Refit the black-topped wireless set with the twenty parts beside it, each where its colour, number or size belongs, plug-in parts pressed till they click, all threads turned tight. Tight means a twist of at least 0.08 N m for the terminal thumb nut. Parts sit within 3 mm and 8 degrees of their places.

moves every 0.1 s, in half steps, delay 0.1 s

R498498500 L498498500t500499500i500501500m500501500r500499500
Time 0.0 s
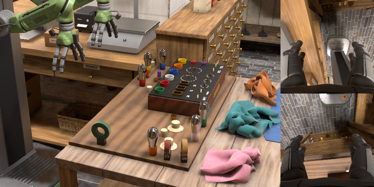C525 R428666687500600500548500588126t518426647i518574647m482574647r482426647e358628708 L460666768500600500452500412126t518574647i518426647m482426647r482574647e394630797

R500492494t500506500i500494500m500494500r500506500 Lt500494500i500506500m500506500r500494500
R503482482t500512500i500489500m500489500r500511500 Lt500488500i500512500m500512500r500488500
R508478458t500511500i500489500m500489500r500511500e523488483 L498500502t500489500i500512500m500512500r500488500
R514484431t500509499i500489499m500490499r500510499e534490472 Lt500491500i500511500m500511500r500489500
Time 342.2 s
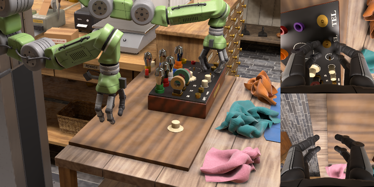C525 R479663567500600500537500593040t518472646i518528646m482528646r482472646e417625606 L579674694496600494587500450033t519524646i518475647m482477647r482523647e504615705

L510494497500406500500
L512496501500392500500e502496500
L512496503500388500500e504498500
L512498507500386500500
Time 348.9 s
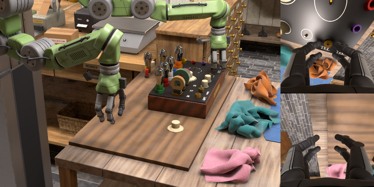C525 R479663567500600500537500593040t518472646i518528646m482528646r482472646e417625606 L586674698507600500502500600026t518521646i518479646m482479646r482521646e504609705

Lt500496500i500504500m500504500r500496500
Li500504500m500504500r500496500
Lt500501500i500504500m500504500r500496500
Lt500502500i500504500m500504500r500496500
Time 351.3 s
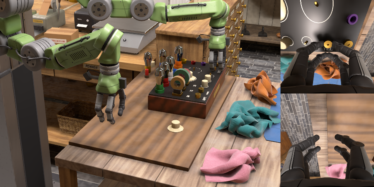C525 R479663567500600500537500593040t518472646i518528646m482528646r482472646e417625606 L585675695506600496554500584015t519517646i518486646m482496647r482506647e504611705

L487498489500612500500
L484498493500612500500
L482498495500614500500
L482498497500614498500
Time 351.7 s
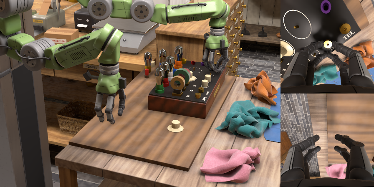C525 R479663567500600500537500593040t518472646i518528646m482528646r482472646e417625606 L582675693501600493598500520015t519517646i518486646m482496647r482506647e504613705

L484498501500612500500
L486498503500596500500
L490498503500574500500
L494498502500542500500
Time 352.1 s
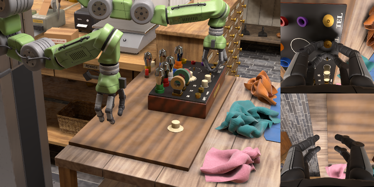C525 R479663567500600500537500593040t518472646i518528646m482528646r482472646e417625606 L579675694497600494589500454015t519516646i518485646m482496647r482506647e504615705

L498498500500518500500
hold
hold
Lt500491496i500516493m500517491r500483491
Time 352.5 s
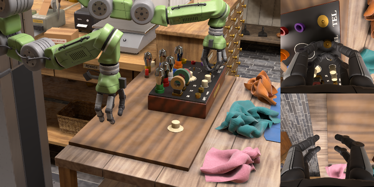C525 R479663567500600500537500593040t518472646i518528646m482528646r482472646e417625606 L579675694496600494585501447015t519516646i518485646m482495647r482506647e505615705

Lt500497499i500506498m500506497r500494497
Lt500501500i500499500m500499500r500501500
Lt500502500m500499500r500501500
Lt500502500i500499500m500499500r500502500
Lt500503500i500499500m500498500r500502500
Lt500506500i500496499m500493499r500506499
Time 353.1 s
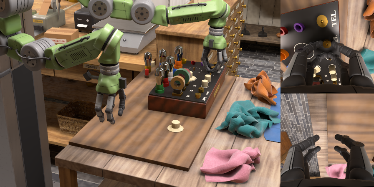C525 R479663567500600500537500593040t518472646i518528646m482528646r482472646e417625606 L579675694496600494585501447020t519518646i518481647m482493647r482508647e505615705

L496498500t500508501i500492500m500485500r500514500
Lt500506501m500485500r500514500
Lt500502500i500497500
L498498500500494500500t500498500i500501500e500504500
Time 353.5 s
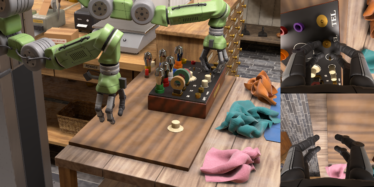C525 R479663567500600500537500593040t518472646i518528646m482528646r482472646e417625606 L579675694496600494585500447034t519525646i518475646m482482647r482519647e504615705

L500494498500472500500
L504492498500446500500
L508492496500418498500
L510498499500398498500
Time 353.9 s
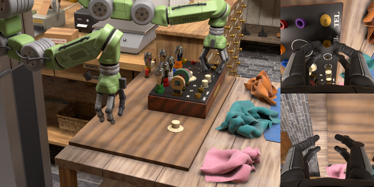C525 R479663567500600500537500593040t518472646i518528646m482528646r482472646e417625606 L580674694498600494596500471031t519523646i518476646m482477647r482524647e504614705

L512498501498388500500
L514498505498386500500
L512498507500386500500
L510498509500388500500
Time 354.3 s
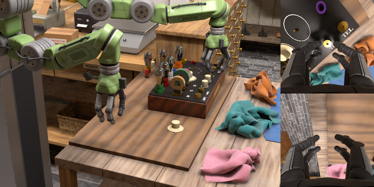C525 R479663567500600500537500593040t518472646i518528646m482528646r482472646e417625606 L584674694503600494588500548031t519523646i518476646m482477647r482524647e504612705

L507498510500388500500
L505500514500390500500e502490498
L503500512500404500500e500492498
L499500510500426500500t500498500i500502500m500503500r500497500e502494498
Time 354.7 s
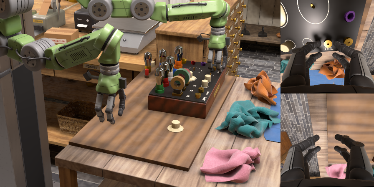C525 R479663567500600500537500593040t518472646i518528646m482528646r482472646e417625606 L586674697507600498528500596031t519523646i518476646m482477647r482524647e504610705

L498500506500458500500t500496500i500505500m500506500r500494500
L496500502500484500500t500496500
Lt500496500i500505500m500506500r500494500
Lt500501500i500505500m500506500r500494500
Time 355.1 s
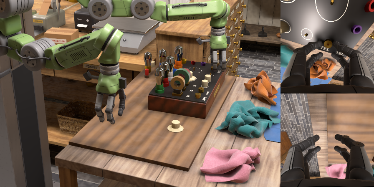C525 R479663567500600500537500593040t518472646i518528646m482528646r482472646e417625606 L586675698507600500502500600024t519520646i518480646m482481647r482519647e504609705

Lt500501500m500506500r500494500
Li500505500m500506500r500494500
Li500505500m500506500r500494500
Li500499500m500506500r500494500
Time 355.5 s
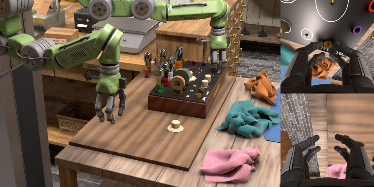C525 R479663567500600500537500593040t518472646i518528646m482528646r482472646e417625606 L586675698507600500502500600021t519521647i518484647m482488647r482513647e504609705

Li500499500m500506500r500494500
L498498502t500499500i500503499m500502499r500498499
Lt500493498i500512496m500509495r500491495
Lt500487496i500520492m500516491r500484491
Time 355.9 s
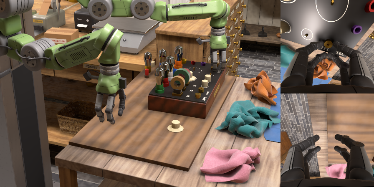C525 R479663567500600500537500593040t518472646i518528646m482528646r482472646e417625606 L586675697507600500502500600021t519521647i518484647m482493647r482507647e504609705

Lt500485494i500524489m500520489r500480489
L496496500500504500500
L496496498500526500500t500486494
L494498494500554498500t500488496i500519492m500516492r500484492
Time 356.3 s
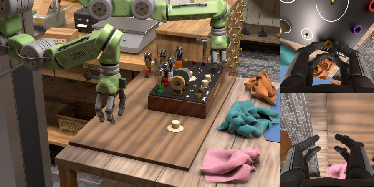C525 R479663567500600500537500593040t518472646i518528646m482528646r482472646e417625606 L586675697507600499505500600016t519518646i518487646m482495645r482505645e505609705

L493498490500584498500t500493498i500513495m500510496r500490496
L491498487500602500500t500491497i500515494m500512494r500488494
L489498489500612500500t500490496i500518493m500514493r500486493
L486498491500614500500t500488495i500520491m500517491r500484491
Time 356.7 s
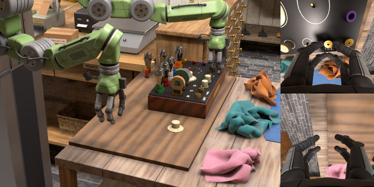C525 R479663567500600500537500593040t518472646i518528646m482528646r482472646e417625606 L585675695505600496561500579016t519519646i518486647m482495646r482506646e504612705

L484498493500614500500t500487495i500522490m500518491r500482491
L484498495500614500500t500487495i500524489m500519490r500481490
L484498499500614498500
L484496501500612498500
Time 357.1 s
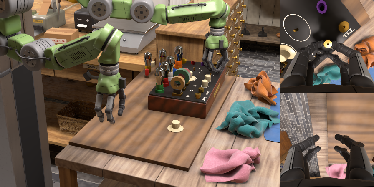C525 R479663567500600500537500593040t518472646i518528646m482528646r482472646e417625606 L582675693500600493600500510016t519517646i518486647m482495646r482505645e504614705

L486498503500596500500
L490498501500576500500
L496496502500544500500
hold
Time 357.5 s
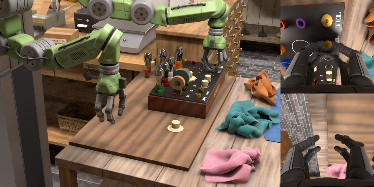C525 R479663567500600500537500593040t518472646i518528646m482528646r482472646e417625606 L579675694496600494589500454015t519517646i518486647m482495646r482505645e504615705

hold
hold
Lt500494498i500513496m500510496r500490496
Lt500501500i500501500m500501500r500499500
Li500499500m500499500r500501500
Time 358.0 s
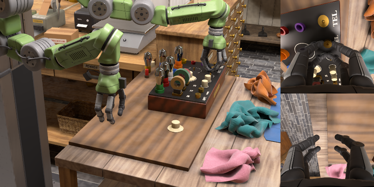C525 R479663567500600500537500593040t518472646i518528646m482528646r482472646e417625606 L579675694496600494585501447016t519517646i518485648m482495646r482506646e505615705

Lt500502500i500499499m500499499r500501499
L498500498t500503500i500500499m500498499r500502499
Lt500503500i500500499m500498500r500502500
Lt500508501i500494499m500488501r500512501
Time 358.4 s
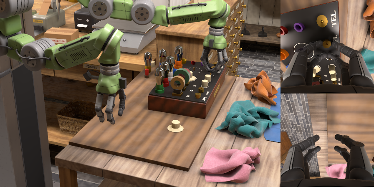C525 R479663567500600500537500593040t518472646i518528646m482528646r482472646e417625606 L579675694496600494585500447023t519520646i518481648m482492646r482508645e505615705

Lt500506501i500494499m500485501r500514501
Lt500503500
Lt500498500i500499500r500507500
L498496500500486500500m500497500
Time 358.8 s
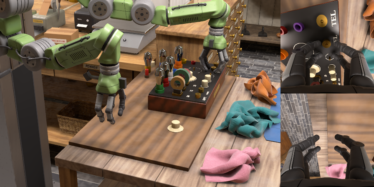C525 R479663567500600500537500593040t518472646i518528646m482528646r482472646e417625606 L579675694496600494585500448034t519525646i518475647m482478647r482522646e505615705

L502494498500460500500
L506494496500430500500m500499500
L510494497500406498500
L512496499500392498500
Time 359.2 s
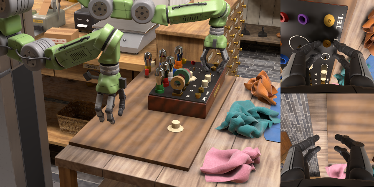C525 R479663567500600500537500593040t518472646i518528646m482528646r482472646e417625606 L581674693499600493599500490031t519523647i518476647m482477647r482523646e504613705

L512498503500388500500e500492500
L512498507498388500500e502494500
L512498509500386500500e502492500
L509498511500386500500e504490498
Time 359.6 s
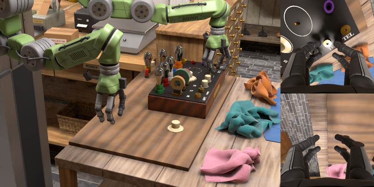C525 R479663567500600500537500593040t518472646i518528646m482528646r482472646e417625606 L584674694504600495576500564031t519523647i518476647m482477647r482523646e504612705

L505500512500386500500
L503500514500396498500
L499500512500414500500
L498500508500442500500t500495500i500505500m500505500r500496500
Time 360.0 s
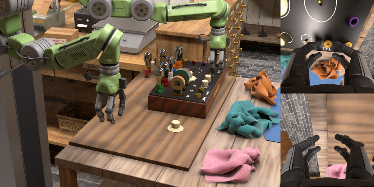C525 R479663567500600500537500593040t518472646i518528646m482528646r482472646e417625606 L586674697507600499514500599031t519523647i518476647m482477647r482523646e504610705

L498500504500472500500
Lt500495500i500505500m500505500r500496500
Li500505500m500505500r500496500
Lt499500500i500505500m500505500r500496500
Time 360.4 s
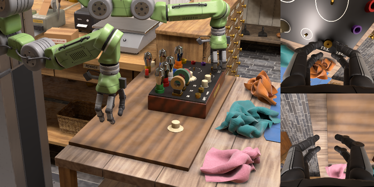C525 R479663567500600500537500593040t518472646i518528646m482528646r482472646e417625606 L586675698507600500502500600021t519519647i518482647m482482647r482519646e504610705

Li500505500m500505500r500496500
Li500501500m500505500r500496500
Lm500505500r500496500
Lm500505500r500496500
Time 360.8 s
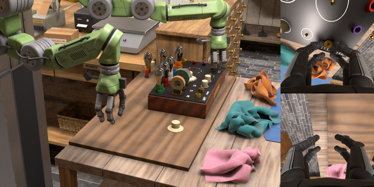C525 R479663567500600500537500593040t518472646i518528646m482528646r482472646e417625606 L586675697507600500502500600020t518520647i518484647m482488647r482514646e504610705

Lm500505500r500496501
Lm500505500r500496501
Lm500505500r500495500
Lr500494500
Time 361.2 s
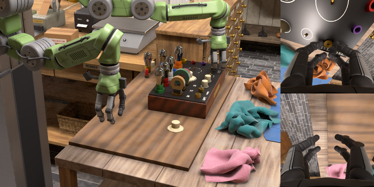C525 R479663567500600500537500593040t518472646i518528646m482528646r482472646e417625606 L586675698507600500502500600020t518520647i518484647m482493647r482510647e504610705

Lt501495499i500506498m500504498r500494498
Lt501490496i500514494m500512493r500488493
Lt500488496i500517493m500515492r500486492
L496496498500514500500t500489496
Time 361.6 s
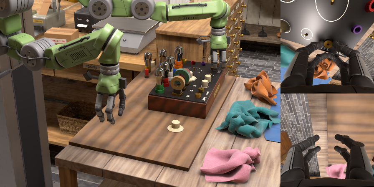C525 R479663567500600500537500593040t518472646i518528646m482528646r482472646e417625606 L586675698507600500502500600017t519518646i518485646m482495646r482507646e504610705

L494496494500540500500t500489496i500516494m500514493r500486493
L495496490500570500500t500489496i500517494r500485493
L493496488500594500500t500493498i500510497m500508497r500492497
L489496487500608498500t500492497i500512495m500510495r500489495
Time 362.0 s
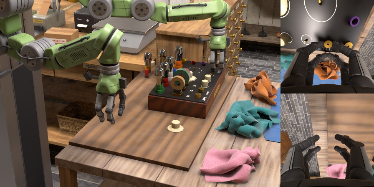C525 R479663567500600500537500593040t518472646i518528646m482528646r482472646e417625606 L585675696506600497545500589016t519518646i518485647m482495646r482507646e505611705

L487498489500612498500i500512496m500509496r500490496
L484498491500614500500t500491496i500514494m500512494r500488494
L482498493500614500500t499490496i501517493m500514493r500486493
L482498497500614500500t499489496i501519492m500516492r500484492
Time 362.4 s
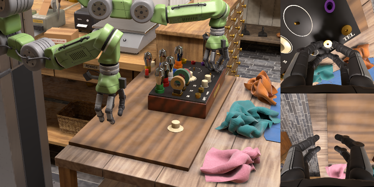C525 R479663567500600500537500593040t518472646i518528646m482528646r482472646e417625606 L583675693502600493596500529016t519517646i518485647m482495646r482507646e504614705

L482498501500612500500t499488496i501521491m500518491r500482491
L484496501500604500500t500487494i501523489m500519489r500480489
L488496503500586500500i501523489
L492498502500558500500t500487495i501523489
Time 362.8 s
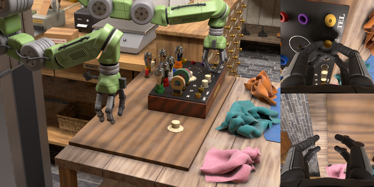C525 R479663567500600500537500593040t518472646i518528646m482528646r482472646e417625606 L579675694497600494591500459015t519516646i518485647m482496645r482506646e504615705

L496496502500528498500i501523489
hold
hold
L500496498500500500500
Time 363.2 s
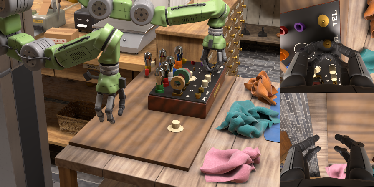C525 R479663567500600500537500593040t518472646i518528646m482528646r482472646e417625606 L579675694496600494585500447015t518516646i518485647m482496645r482506646e504616705

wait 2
Lt500494497i501512495m500510495r500490495
Lt500501500i500501500m500501500r500499500
Li500499500m500499500r500501500
Lt500502500i500499500m500499500r500501500
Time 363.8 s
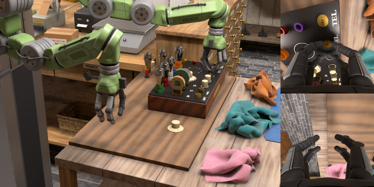C525 R479663567500600500537500593040t518472646i518528646m482528646r482472646e417625606 L579675694496600494585500447017t519516646i518483647m482495646r482507646e504615705

Lt500503500i500500499m500498499r500502499
Lt500503500i500499499m500498499r500502499
Lt500508500i500494499m500487500r500513500
Li500493499m500484501r500514501
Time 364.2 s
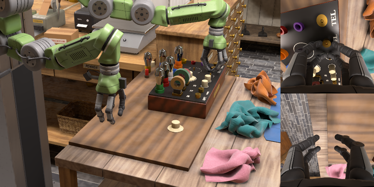C525 R479663567500600500537500593040t518472646i518528646m482528646r482472646e417625606 L579674694496600494585500447024t518520646i518480647m482493645r482510645e504615705

Lt500503500i500495499
Li500499500m500492501
L498498500500486500500i500502500
L502496498500460500500
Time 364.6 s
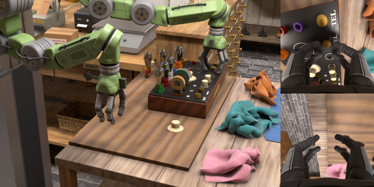C525 R479663567500600500537500593040t518472646i518528646m482528646r482472646e417625606 L579674694496600494585500448033t518524646i518475646m482478646r482523647e504615705

L506494496500430500500
L510494497500406500500
L512498499500392500500
L514498503500386498500
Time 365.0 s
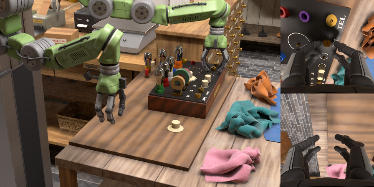C525 R479663567500600500537500593040t518472646i518528646m482528646r482472646e417625606 L581674693499600493599500489031t518524646i518477646m482477647r482523647e505613705

L512498507500386498500
L510496509500388500500e502494500
L507498510500388500500
L507500512500386500500
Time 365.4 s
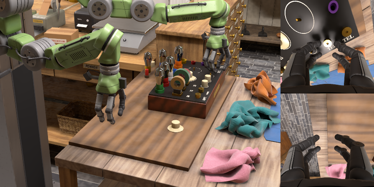C525 R479663567500600500537500593040t518472646i518528646m482528646r482472646e417625606 L585674695505600495570500572031t518524646i518477646m482477647r482523647e504612705

L505500512500396500500
L501500512500414500500
L497500510500442500500t500496500i500504500m500505500r500495500
L496500504500472498500
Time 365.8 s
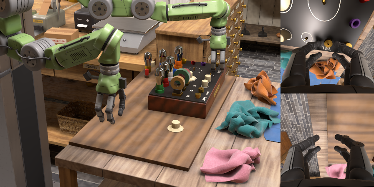C525 R479663567500600500537500593040t518472646i518528646m482528646r482472646e417625606 L586674697507600499509500600031t518524646i518477646m482477647r482523647e505609705

Lt500496500i500504500m500505500r500495500
Lt500496500i500504500m500505500r500495500
Lt500496500i500504500m500505500r500495500
Lt500501500i500504500m500505500r500495500
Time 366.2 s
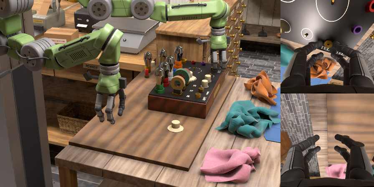C525 R479663567500600500537500593040t518472646i518528646m482528646r482472646e417625606 L586675697507600500502500600022t518519646i518482646m482483647r482517647e504609705

L498498500i500504500m500505500r500495500
Li500504500m500505500r500495500
Li500504500m500505500r500495500
Li500499500m500506500r500495500
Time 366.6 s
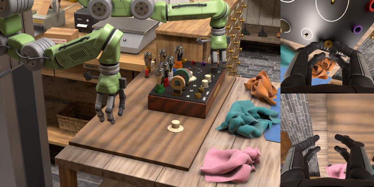C525 R479663567500600500537500593040t518472646i518528646m482528646r482472646e417625606 L586675697507600500502500600020t518521646i518485646m482488647r482512647e504609705

Li500499500m500506500r500495500
L496498502i500501499m500501499r500499499
Lt500492498i500513496m500510495r500490495
Lt500485495i500523490m500520489r500480489
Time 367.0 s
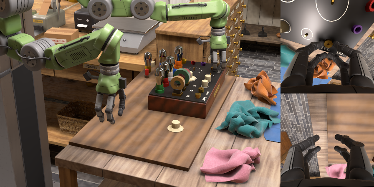C525 R479663567500600500537500593040t518472646i518528646m482528646r482472646e417625606 L586675697507600500502500600020t518521646i518485646m482493647r482508647e504609705

Lt500481492i500529486m500526485r500474485
hold
L496498500500514500500t500482492
L496498496500540500500
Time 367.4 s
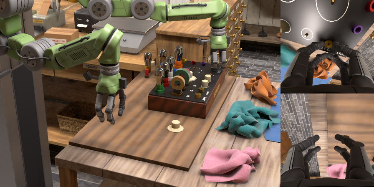C525 R479663567500600500537500593040t518472646i518528646m482528646r482472646e417625606 L586675697507600500503500600014t519518646i518488646m482495645r482505645e504610705

L494498492500570500500
L493496488500594500500
L489496487500608500500
L487496489500614500500
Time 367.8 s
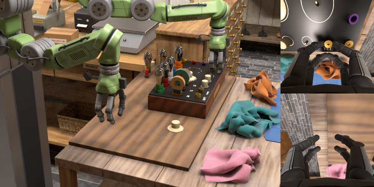C525 R479663567500600500537500593040t518472646i518528646m482528646r482472646e417625606 L585675695506600497545500590014t519518646i518487646m482495645r482505645e504611705

L486498491500614500500
L484496493500614500500
L484496497500614498500
L484498499500614498500
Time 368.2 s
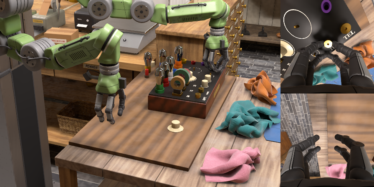C525 R479663567500600500537500593040t518472646i518528646m482528646r482472646e417625606 L582675693501600493598500520015t519518646i518487647m482495645r482505645e504614705

L486496503500606500500
L489498509500588500500t499485494i500529484
L495498512500560500500
L501496512500530498500t500489496
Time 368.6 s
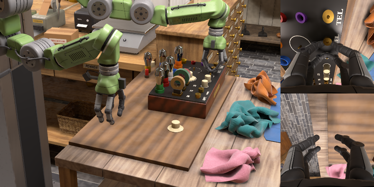C525 R479663566500600500537500593040t518472646i518528646m482528646r482472646e417625606 L578675692496600494589500454009t518512644i518487646m482495645r482505645e504615704

hold
Li500528485
Lt500489495i500527486
Lt500494497i500515494m500513494r500487494
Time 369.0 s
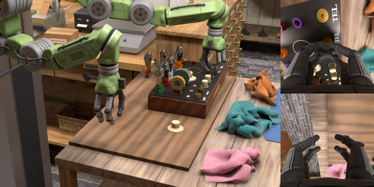C525 R479663566500600500537500593040t518472646i518528646m482528646r482472646e417625606 L578675692496600494585500448008t518512644i518488646m482495645r482505645e504615704

Lt500501500i500501500m500501500r500499500
Li500499500m500499500r500501500
Lt500502500i500500499m500499500r500501500
Li500501498m500498499r500502499
Lt500501499i500501498m500498499r500502499
